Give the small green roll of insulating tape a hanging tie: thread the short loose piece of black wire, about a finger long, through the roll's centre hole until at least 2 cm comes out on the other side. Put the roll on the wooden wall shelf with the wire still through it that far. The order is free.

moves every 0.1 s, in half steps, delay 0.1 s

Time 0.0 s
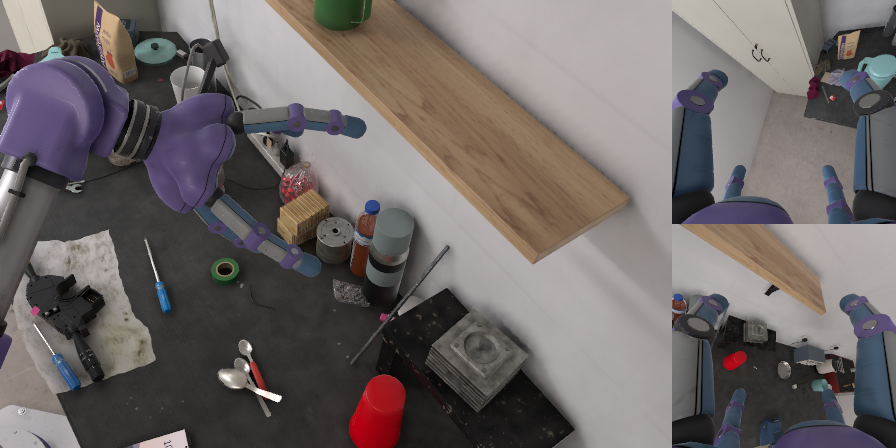C552 R498645378586550507511496401195t500390679i609500679m500609679r391500679 L232638547512573567599490493195t500610679i610500679m500390679r390500679

hold
Ri503500499r497500499
Ri513500494r487500494
Ri523500489r477500489
Ri526500486r474500486
Ri522500486r478500486
Ri516500488r484500488
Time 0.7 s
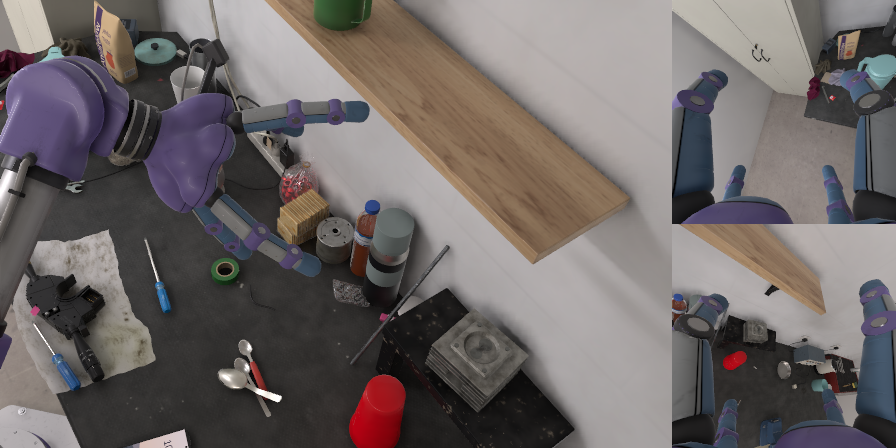C552 R498645378586550507511496401195t500390679i637500665m500609679r363500665 L232638547512573567599490493195t500610679i610500679m500390679r390500679

hold
hold
R501502501501500501500t500501500m500499500
R504512510507500507500t500512500m500488500
R505526520515500513500
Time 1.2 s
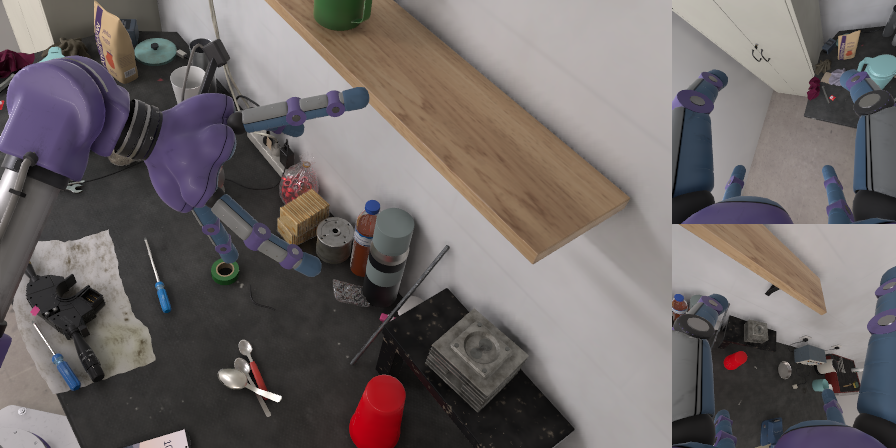C552 R498646379585551508511499401193t500393679i646500658m500606679r354500658 L232638547512573567599490493195t500610679i610500679m500390679r390500679

R507536529522500521500t500511500m500489500
R508540536526500525500t500506499m500490499
R508544541531502528500t500505500m500489500
R508546544534504531500t500505500m500489500
R509548546534504534500t500507500m500488500
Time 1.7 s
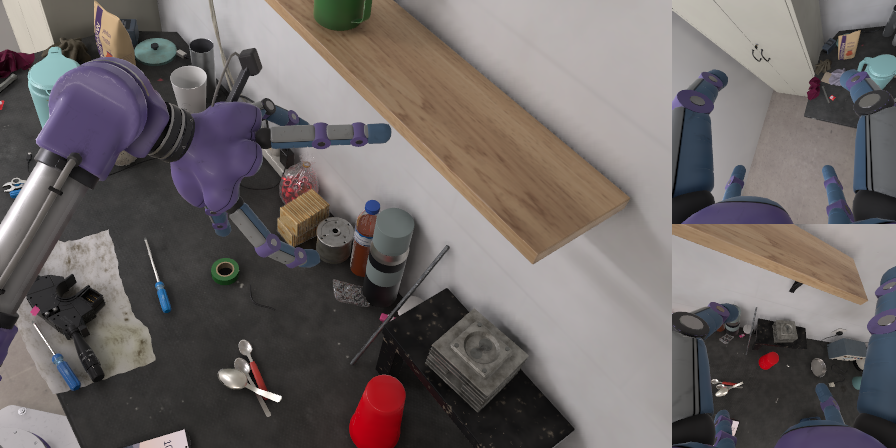C552 R500658389572566522505526404161t500407679i646500658m500588679r354500658 L232638547512573567599490494195t500610679i610500679m500390679r390500679

R508548547534504534500t500508500m500489500
R508546550535506536500t500508500m500489500
R510546550534506537500t500508500m500488500
R510544550532506536500t500508500m500488500
R510544550532506536500t500508500m500488500
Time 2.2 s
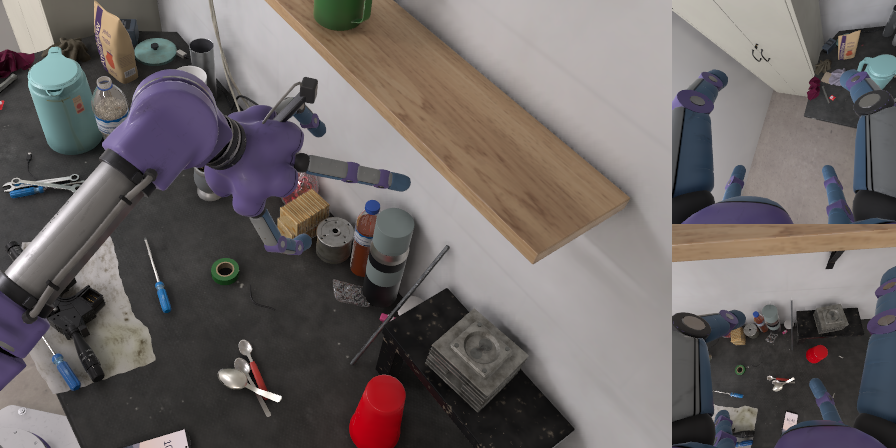C552 R501671403549577540486553416131t500420679i646500658m500570679r354500658 L232638547512573567599490494195t500610679i610500679m500390679r390500679

R513544550535506536500t500508500m500488500
R515544552535506536500t500508500m500488500
R515544552534506534500t500511500m500488500
R516544553534508534500t500512500m500495500
R516544553535508533500t500512500m500495500
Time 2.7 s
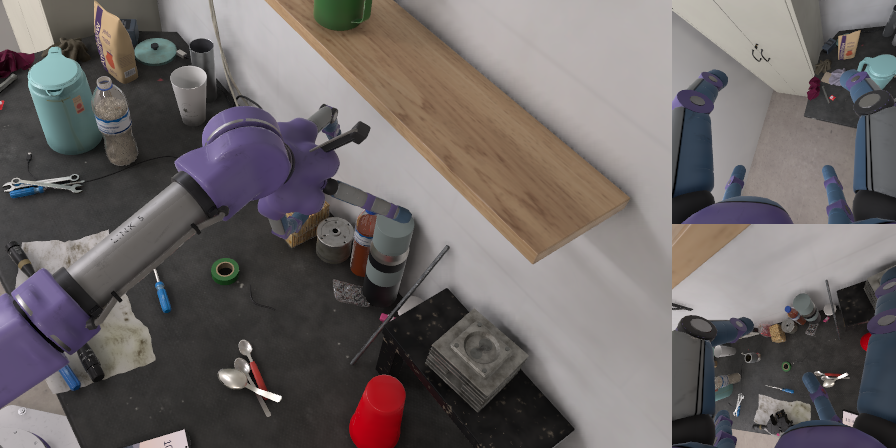C552 R504683418527574562461567437100t500434679i646500658m500554679r354500658 L232638547512573567599490494195t500610679i610500679m500390679r390500679

R516544553535508533500t500512500
R516542550537510531500t500502499m500495499
R515542552537510531500t500508498i498500502m500486496r502500502
R512542549537512531500t500503499i500500499m500497499r500500499
R511542547538514530500t500511498i498500502m500489497r502500502
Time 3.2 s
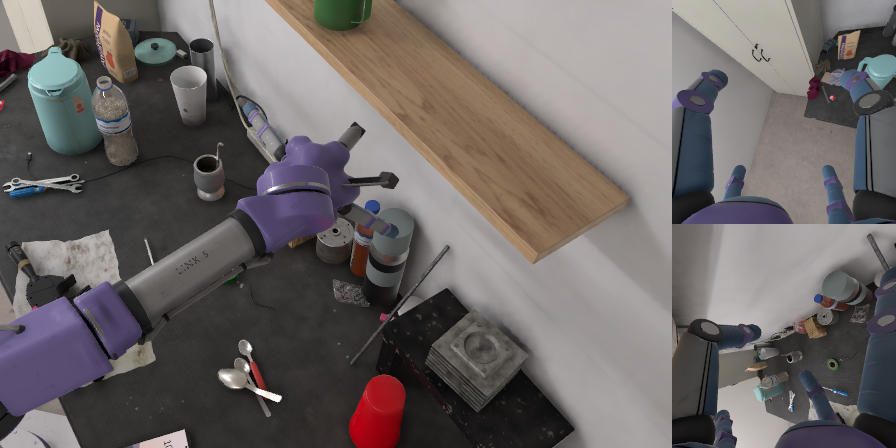C552 R508694432514556581435567464078t500447678i645500659m500544677r355500659 L232638547512573567599490494195t500610679i610500679m500390679r390500679

R508540544537516529500t500501501i501500499m500508502r499500499
R506538543535518530500i504500496m500507502r496500496
R504536543535518530500t500497502i503500497r497500497
R501536540535520530500i503500497r497500497
R498536534533522530500i504500496r496500496
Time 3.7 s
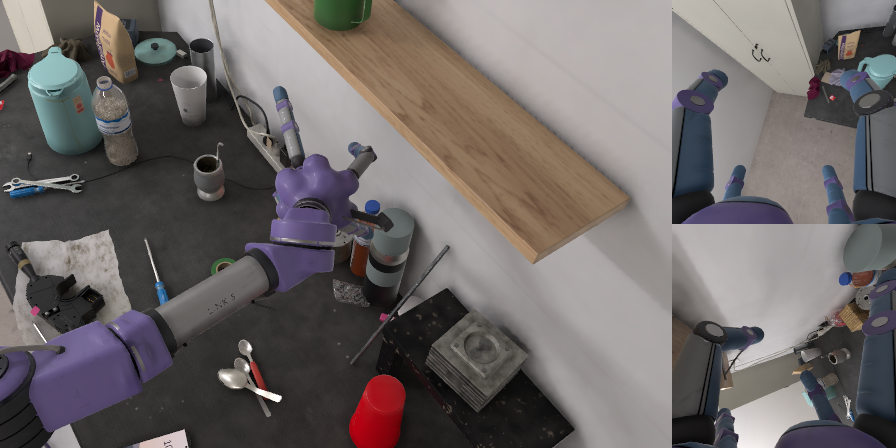C552 R509703444515531594414552497083t500448679i643500660m500551679r357500660 L232638547512573567599490494195t500610679i610500679m500390679r390500679

R496534531530524530500
R494532529530524530500
R493532528528526531500
R490532525527526532500
R488528522525526534500
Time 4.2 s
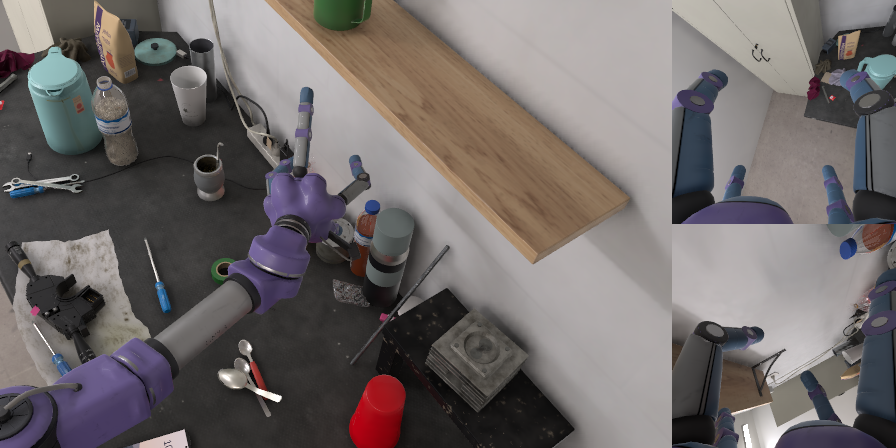C552 R508711452531513594406521528084t500448679i643500660m500551679r357500660 L232638547512573567599490494195t500610679i610500679m500390679r390500679

R486528521522528534500
R485526519521528532500
R482526516521528532500
R482524513518528532500
R481522512517528533500
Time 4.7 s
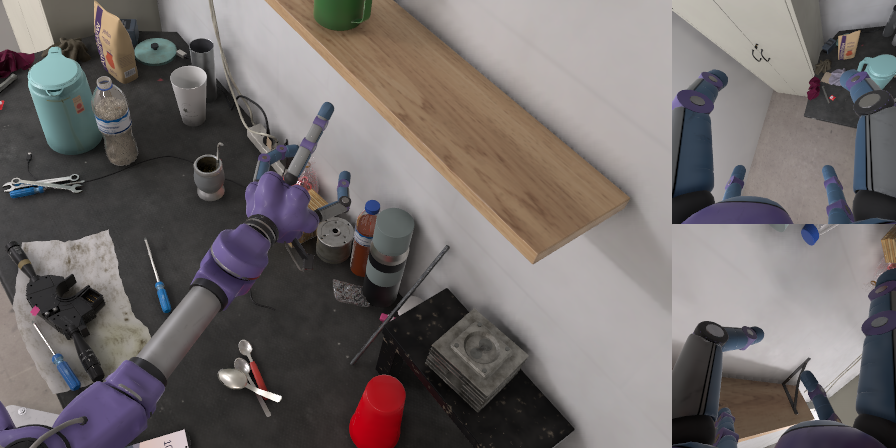C552 R505718456552508585416485552084t500448679i643500660m500551679r357500660 L232638547512573567599490494195t500610679i610500679m500390679r390500679

R478522512515528535500
R476524509514528536500
R476524506513530535500
R476524506513530535500
R474526504511528536500
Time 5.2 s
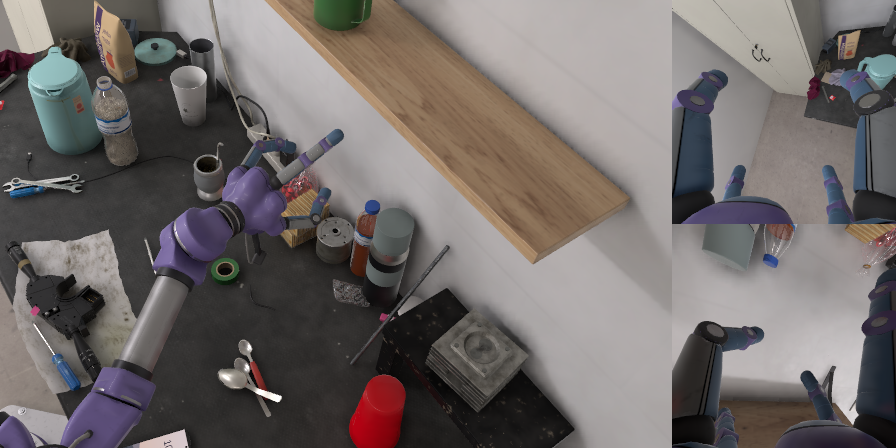C552 R499725458568518571443452567084t500448679i643500660m500551679r357500660 L232638547512573567599490494195t500610679i610500679m500390679r390500679

R473530503508528536500
R472532501507528537500
R470538503507528537500
R467542503505528538500
R463548504501528540500
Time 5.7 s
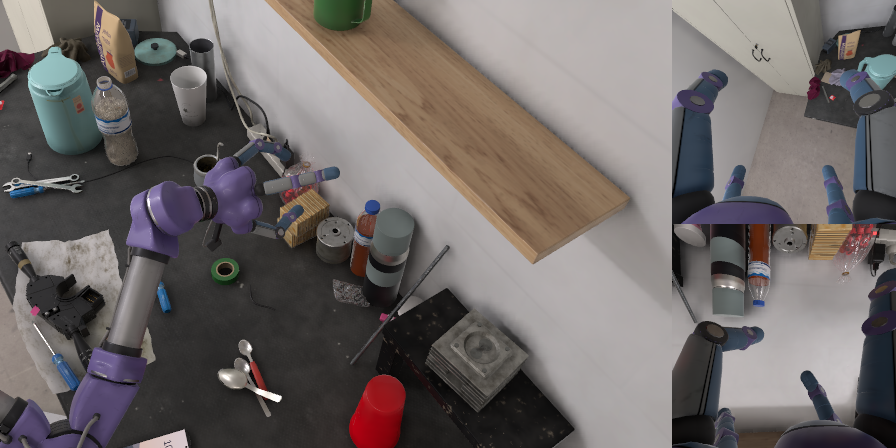C552 R491735458574539555481433572084t500448679i643500660m500551679r357500660 L232638547511573567599490494195t500610679i610500679m500390679r390500679

R460552507499528541500
R456558508501526543500
R453564508501526543500
R450570508498526542500
R449574509497524544500
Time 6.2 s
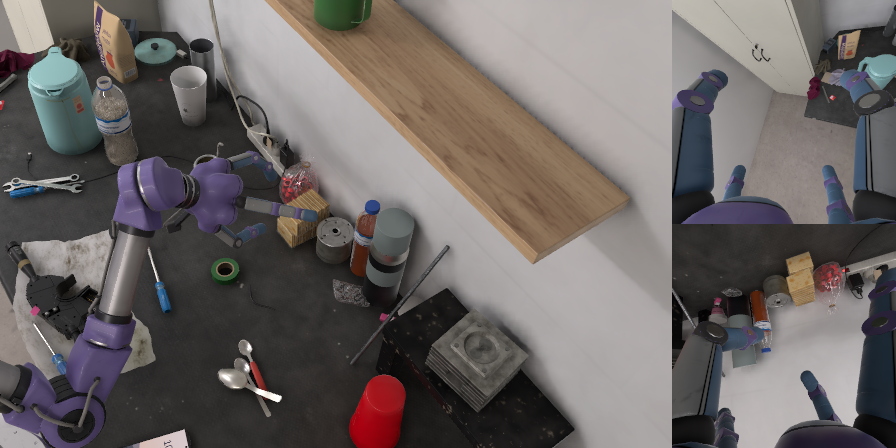C552 R478752460565565539525433570084t500448679i643500660m500551679r357500660 L232638547511573567599490494195t500610679i610500679m500390679r390500679

R447580507499526544500
R449584506499526544500
R450584505499526541500
R455582501500526538500
R458576495501526534500
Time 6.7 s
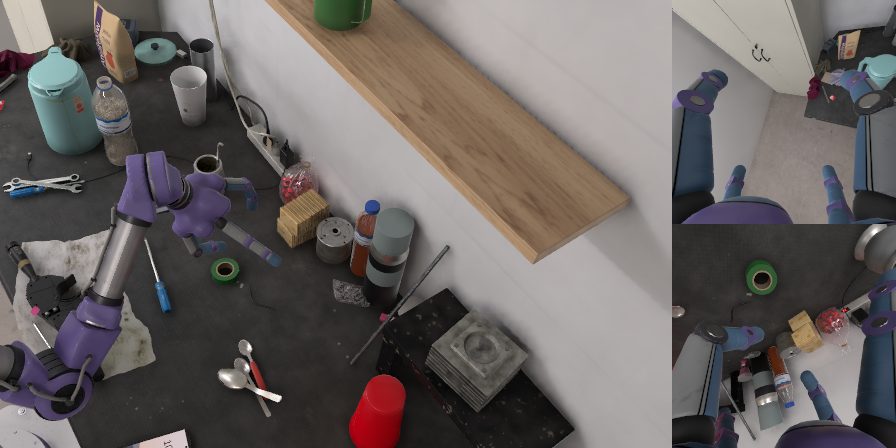C552 R463774461543586528563449559084t500448679i643500660m500551679r357500660 L232638547512573567599490494195t500610679i610500679m500390679r390500679

R464568493501524531500
R469558493500520527500
R473550494502518523500
R476540495501516518500
R480532493499512514500
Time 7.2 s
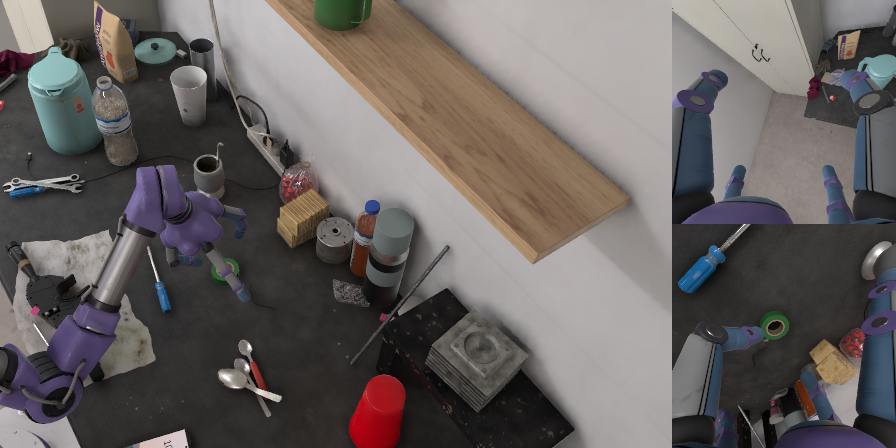C552 R453790459527594522584466543084t500448679i643500660m500551679r357500660 L232638547512573567599490493195t500610679i610500679m500390679r390500679

R490520495500506508500
hold
hold
hold
R507514505492500510500t500501500m500499500r497500497
